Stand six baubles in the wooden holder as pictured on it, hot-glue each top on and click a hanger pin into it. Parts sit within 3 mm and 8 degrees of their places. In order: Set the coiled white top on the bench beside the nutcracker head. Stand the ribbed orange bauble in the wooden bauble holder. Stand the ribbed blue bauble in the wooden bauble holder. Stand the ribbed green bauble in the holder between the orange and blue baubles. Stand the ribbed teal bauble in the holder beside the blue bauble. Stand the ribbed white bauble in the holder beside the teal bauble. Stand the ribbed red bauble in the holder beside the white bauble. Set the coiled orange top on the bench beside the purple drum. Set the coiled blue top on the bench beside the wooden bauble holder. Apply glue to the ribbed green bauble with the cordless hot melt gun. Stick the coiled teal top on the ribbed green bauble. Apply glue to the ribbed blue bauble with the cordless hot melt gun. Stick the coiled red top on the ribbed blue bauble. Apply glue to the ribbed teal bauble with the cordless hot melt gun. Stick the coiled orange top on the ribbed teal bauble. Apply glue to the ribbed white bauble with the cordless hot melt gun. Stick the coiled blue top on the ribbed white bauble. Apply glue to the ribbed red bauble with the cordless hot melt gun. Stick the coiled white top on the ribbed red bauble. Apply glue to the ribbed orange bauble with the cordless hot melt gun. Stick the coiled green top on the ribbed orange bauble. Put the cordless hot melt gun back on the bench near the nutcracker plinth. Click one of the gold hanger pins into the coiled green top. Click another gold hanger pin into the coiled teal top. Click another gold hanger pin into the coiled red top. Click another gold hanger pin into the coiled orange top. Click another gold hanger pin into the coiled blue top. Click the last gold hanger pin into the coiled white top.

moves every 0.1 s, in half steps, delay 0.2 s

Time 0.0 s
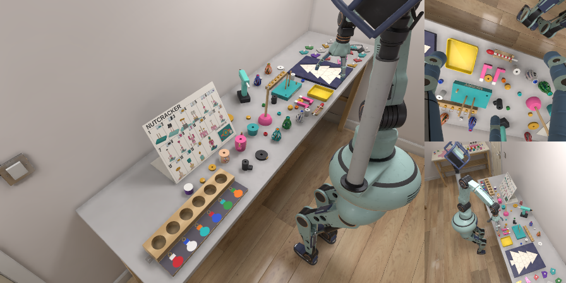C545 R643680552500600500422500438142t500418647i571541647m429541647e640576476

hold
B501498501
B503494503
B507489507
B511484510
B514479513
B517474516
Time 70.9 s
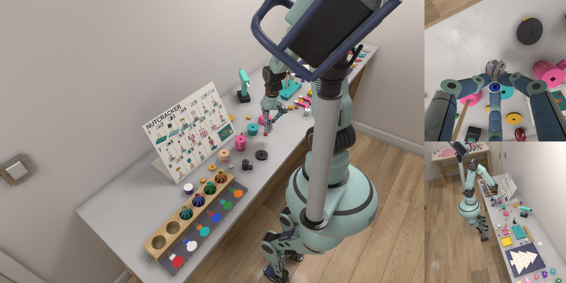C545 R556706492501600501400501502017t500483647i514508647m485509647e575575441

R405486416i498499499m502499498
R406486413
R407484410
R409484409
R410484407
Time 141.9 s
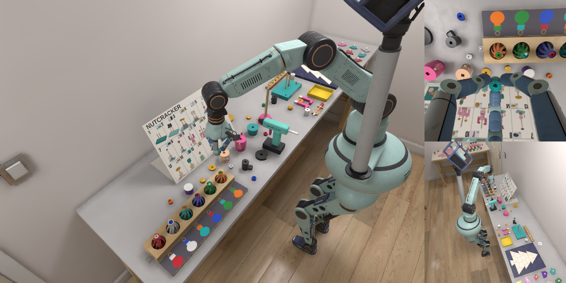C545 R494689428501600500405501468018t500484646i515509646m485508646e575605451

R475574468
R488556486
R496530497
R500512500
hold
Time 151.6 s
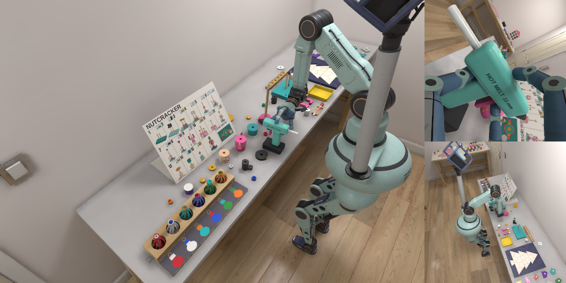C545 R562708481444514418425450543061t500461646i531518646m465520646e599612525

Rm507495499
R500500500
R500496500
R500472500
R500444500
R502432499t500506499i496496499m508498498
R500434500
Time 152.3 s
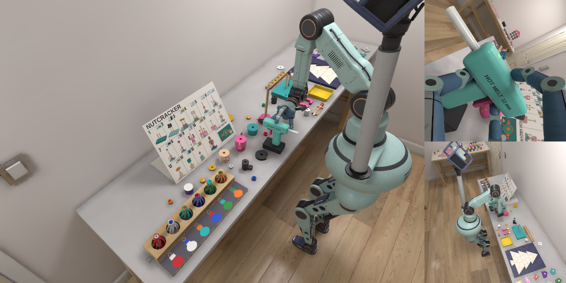C545 R562706482444515418425450543059t500461646i528517646m465519647e600610524

R500458500
R500484500
hold
hold
hold
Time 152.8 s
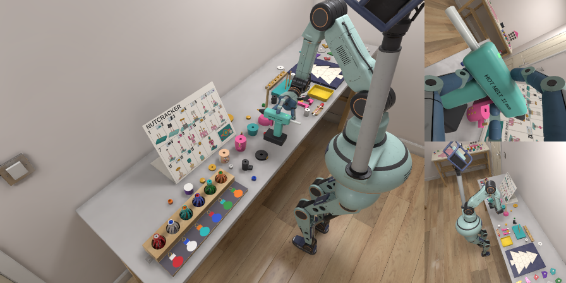C545 R563693481444515418424450543059t500461646i529516646m466519646e606599516

B500502500
B499505500
B498509500
B497513500
B497517501
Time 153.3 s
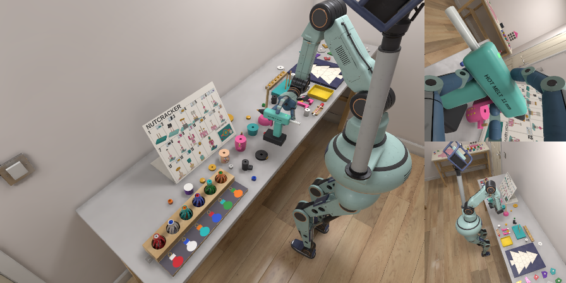C545 R562693481444514418425450543059t500461646i529516646m466519646e605599516

B496520501
B496523501
B495526500
B495528501
B494531501
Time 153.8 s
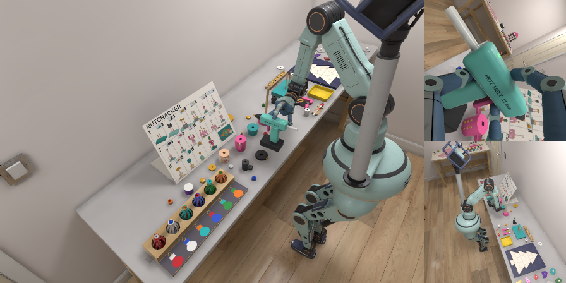C545 R557693471444514418424450542059t500461646i529516646m466519646e600599507

B494533501
B493534501
B493536501
B493537501
Ri496495498 B493539501
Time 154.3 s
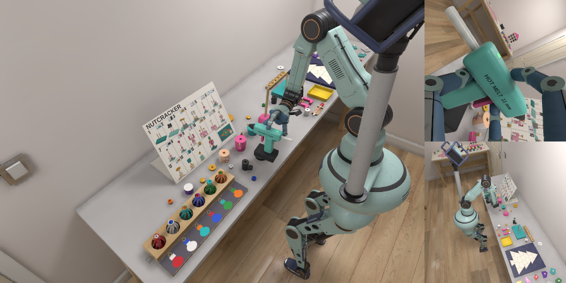C545 R548693455445515418424450542059t500461646i529516646m466519646e592599492

B493539501
B493539501
B492538501
B492538501
B493536501
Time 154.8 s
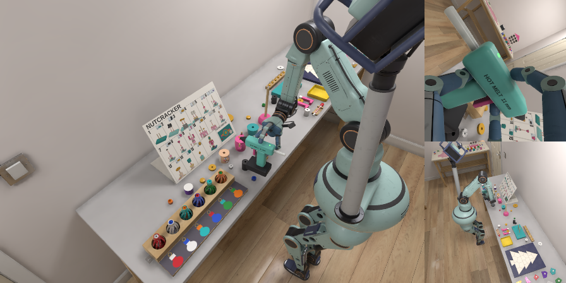C545 R537693436445515418424450542059t500460646i529516646m466519646e581599473

Rt500506499m506497499 B494535501
B494534501
B494532501
B494529501
B495526501
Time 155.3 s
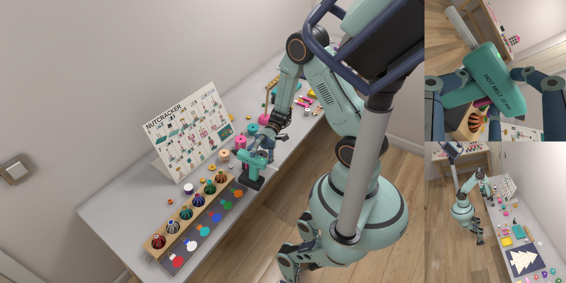C545 R528693418445515418424450542059t500460646i529515646m465519646e571599455

B496523500
B496520500
B497517500
B497514501
B498510501
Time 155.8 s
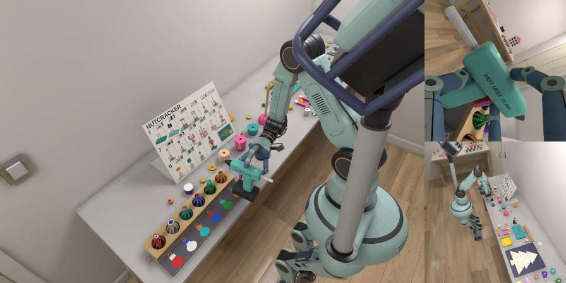C545 R522693407445515417424450541059t500460646i529515646m465519646e565599443

B499506500
hold
hold
hold
hold
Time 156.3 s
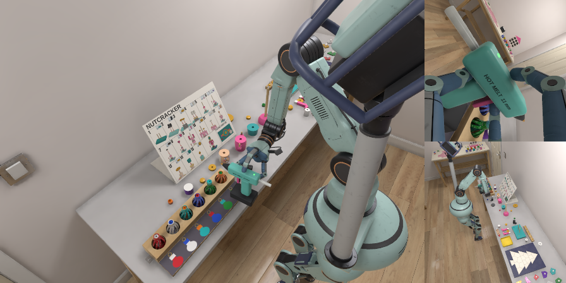C545 R520693403446515417424450541059t500460646i529515646m465519646e562599439

hold
R487496496492504493500
R474494493481510485500
R461492489473514478500
R452490486467516474500i496497499m507496498
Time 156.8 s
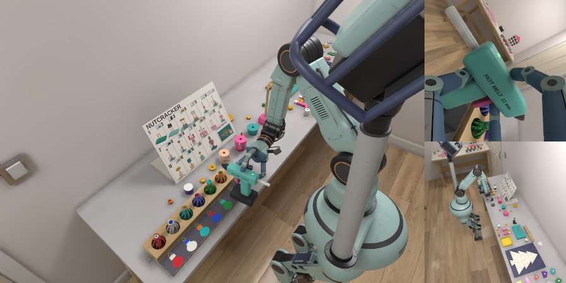C545 R518693403444513418423455545059t500460646i529515646m465519646e562599438

R450490485466518473500
R450490485465518471500
R450488485462518470500
R450488485463518472500
R447488484465520471500
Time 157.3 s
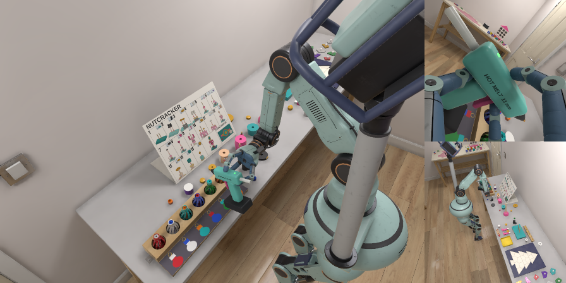C545 R504690399435505424424492565059t500460646i530515646m466519646e555601435

R449490483464520469500
R449490483462518470500
R449490483463518472500
R447494484465520471500
R452500486465518471500i495497499m505494499
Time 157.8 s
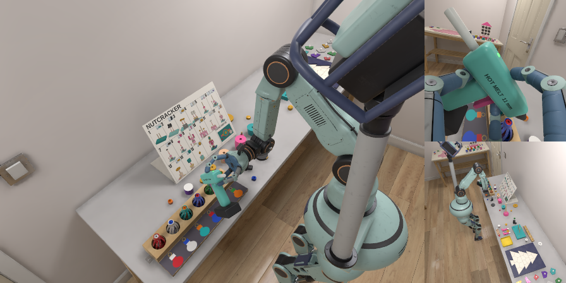C545 R490687395423501436440535572059t500461646i530515646m466520646e549601428

R468514490468516473500
R484528495473514478500
R495534498482510487500
R500534500
R500522500
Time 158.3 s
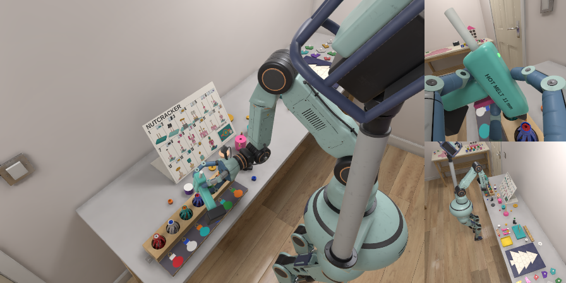C545 R480691392415504447463566565059t500461646i530516646m466520646e544602421

hold
hold
R502498499499500498500i494497499m504493499
hold
hold
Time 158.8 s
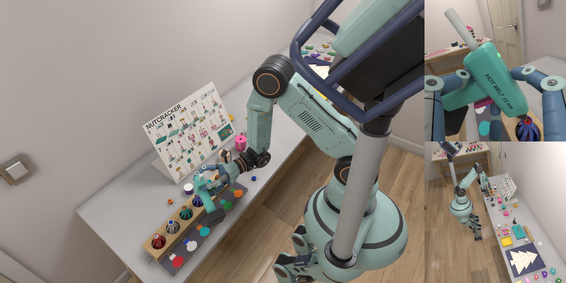C545 R480695392415504448464567565059t500461646i530516646m466520646e541606423

R496498497
R492496493
R493496495
hold
hold
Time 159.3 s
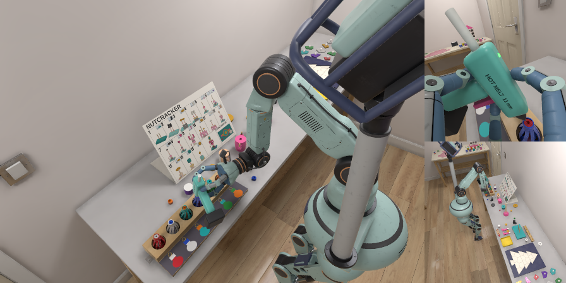C545 R480695391415504448464567565059t500461646i530516647m466520646e541606422

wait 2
Rt500507498i491496497m507491498
Rt500514496i484491493m515487494
Rt500519494i478487490m522484491
hold
Ri479485490m519489493
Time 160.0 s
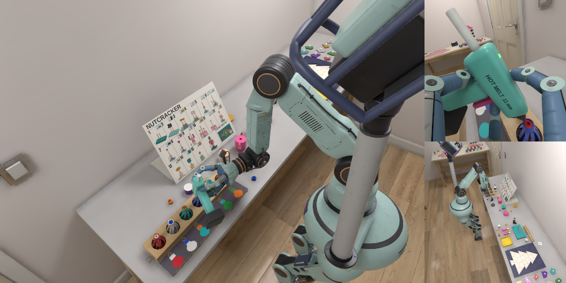C545 R479695391415504448464567565056t500463646i528517646m467518646e541605422

Rm517491494
Rt500514496i483486492m514493496
R500496500t500510497i487488494m510496497
R500490500t500508498i490489496m507498499
R500470500504498503500t500506499i492491497m505498500
R494450501508498507500t500505499i492492497m504497499
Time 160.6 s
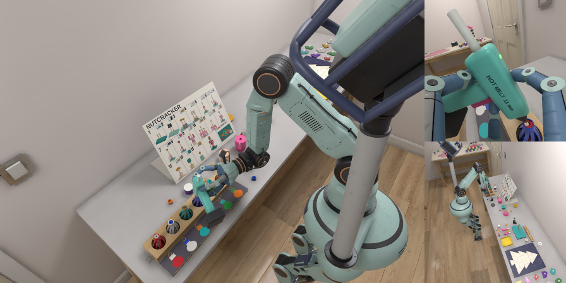C545 R479695391415504448464567565053t500464645i529517646m470516645e541605422

R471442506520496512500t500505499i493494498m503496499
R446446512532492519500t500504499i493495498
R421462518539490523500i494496498m503495499
R410482521541492524500t500504499m503495499
R407496520542492526500m503496499
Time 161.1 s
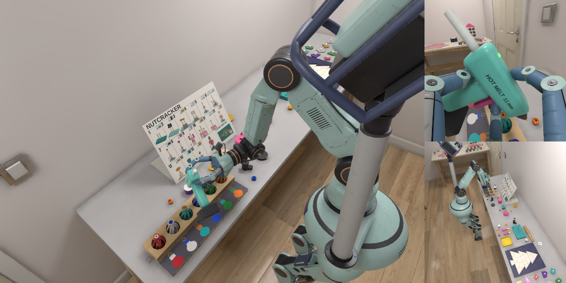C545 R473683392416504446456553573057t500462646i530516646m467520646e547596417

R410506521540492525500t500504499
R410512521540492525500
R409518519540492525500i496497499
R411526519541492524500t500504499
R418538519541494524500
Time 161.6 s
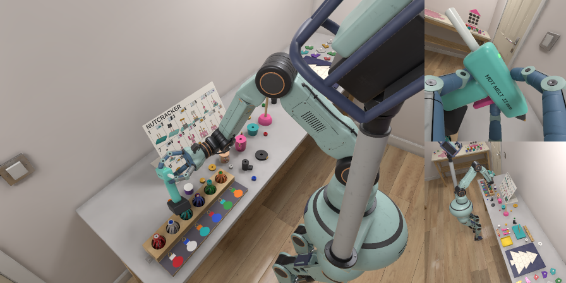C545 R448682397420507441441510580059t500461646i529516646m465520646e540603418

R440558515540494525500
R463576507540492525500
R484580504536494522500
R496568502529496517500
R503554501516498510500
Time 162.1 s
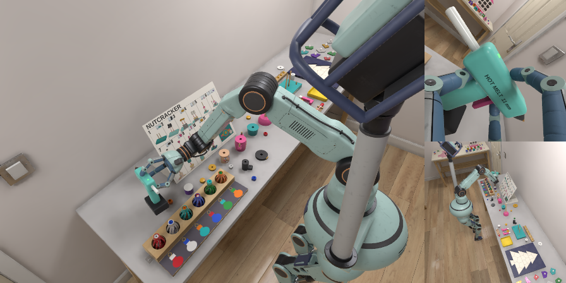C545 R430693401422512438438470572059t500461646i529515646m465519646e529620420

R502536499
R502520499
hold
R500506500501500497500
hold
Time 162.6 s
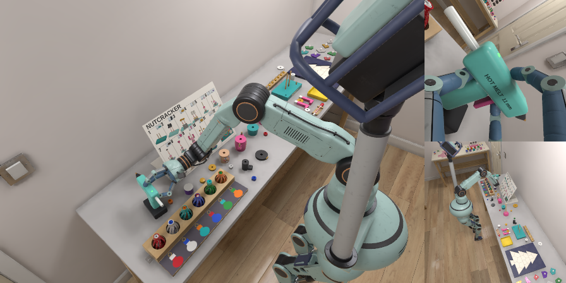C545 R429708401423513438440451563059t500461646i530515646m466520646e525629422

hold
Rt500503499i496499499m502496499
R500502500t500501500i499500500m501499500
Rt500499500i501500500m499501500
Rt500497500i503501500m497501500
R503502501t500495500i504503500m496502500
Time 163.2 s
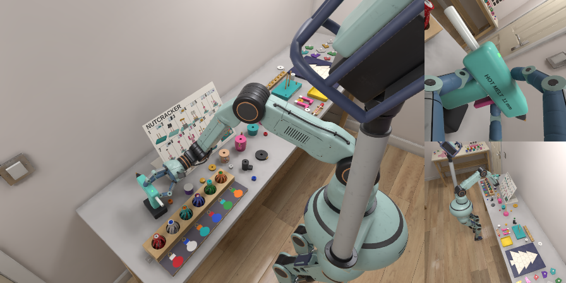C545 R429708401423514438440451563061t500460646i531516646m465521646e525629422

R503502501t500486500i515510500m488506500
Rt500490500m489505500
Rt500494500i510507500m494503500
Ri503503500m499500500
hold
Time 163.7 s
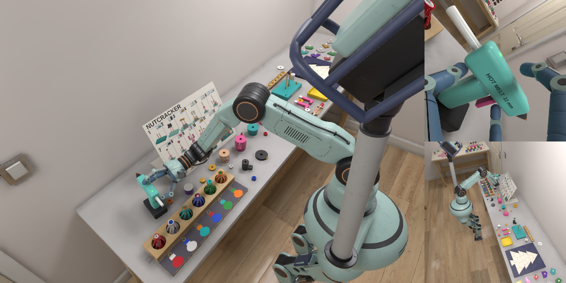C545 R430708401423514438440451563088t500448646i544524646m454527646e525628422

R504500503
R522504516
R539506532
R547504539
R542502535
R526500520
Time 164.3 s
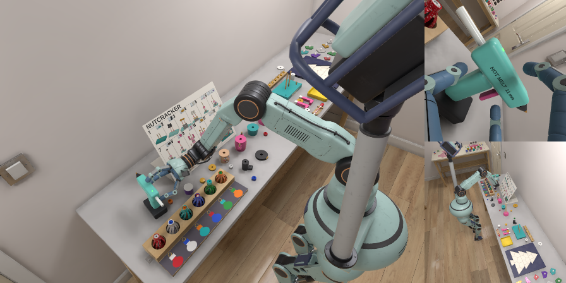C545 R433709404423514438440451563089t500448646i546526646m455527646e527628424

hold
hold
hold
R518482513506500495500t500506500i494497500m505497500
R539468532512500487500t500512500i489494500m510494500
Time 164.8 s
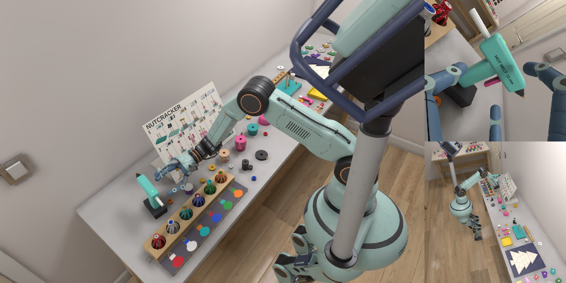C545 R440709410423515438440451563089t500448646i546526646m455527647e530626428

R565472552515500481500t500512500m510494500
R583490566518498478500t500512500i490494500m510494500
R591498573519498475500t500511500i490494500m510494500
R595504577520500474500t500511500i490494500m510494500
R596508579520500474500t500511500i490494500m510494500
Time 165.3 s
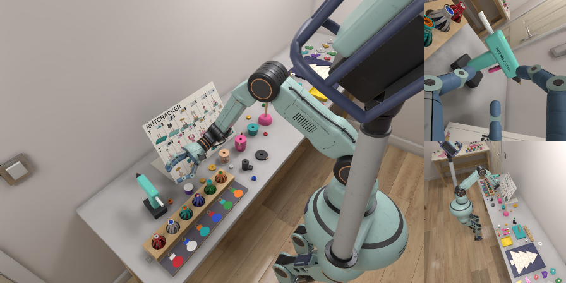C545 R453705420426530440434453558065t500461646i535520646m465521647e540613431

R596508579520498474500t500501500i499499500m502499500
R596508579522498473500t500504499i494497498m506496498
R595508575522500473500t500504500i496498500m504497500
R595508575519500472500t500504500i497498500m504498500
R595508577519500472500t500502501i498499501m502499501
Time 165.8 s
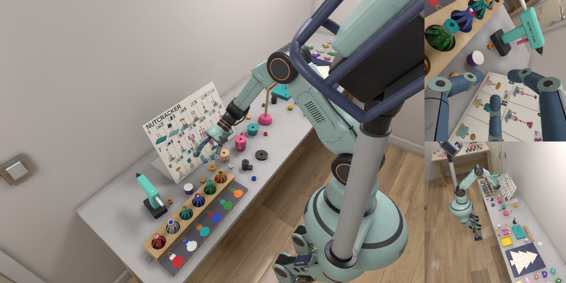C545 R476707439435554447425458550042t500472646i525514646m475515647e555602435

R595508577522498473500t500502499i497498499m504498499
R595508577522498473500t500501500i499499500m501500500
R595510577520500474500t500503499i497498499m504498499
R596510579519500472500t500498501i501501501m499500501
R594510578521500471500t500499501i500500501
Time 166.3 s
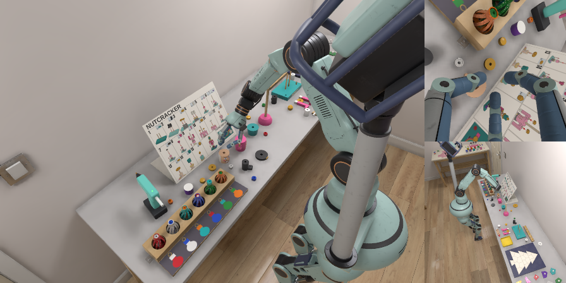C545 R505710463452579462415469542030t500477646i520512646m480511646e566595437

R595508577522500473500
R595510577522500473500m499501500
R594512578520500474500
R594518578521500471500
R592526574521500471500
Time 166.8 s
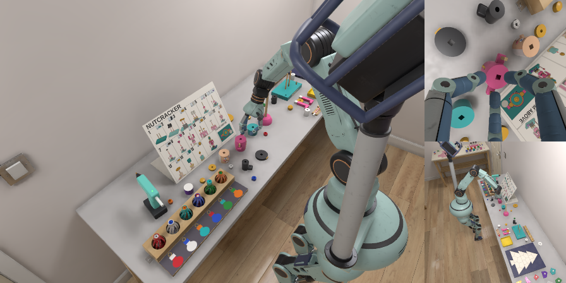C545 R531712484473594478409482538031t500476647i520512647m480511647e573594440

R579538563519500475500
R565550552518500478500
R541552535516500483500
R519546520512500487500
R505528506
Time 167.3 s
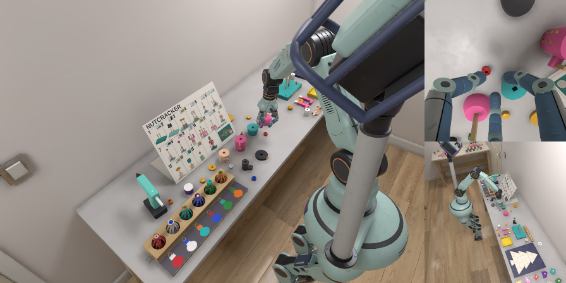C545 R554721502494600495407496536031t500476647i520511647m479512647e576597446

hold
hold
hold
R495526496
R494548492500498500500
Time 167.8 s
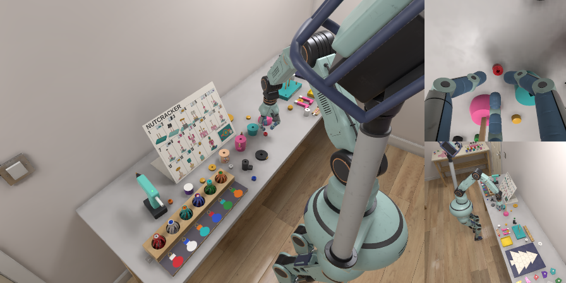C545 R557727505500600500407500536031t500476647i520511647m479512647e575600448

R495550496
R497538499
R500520500
hold
hold
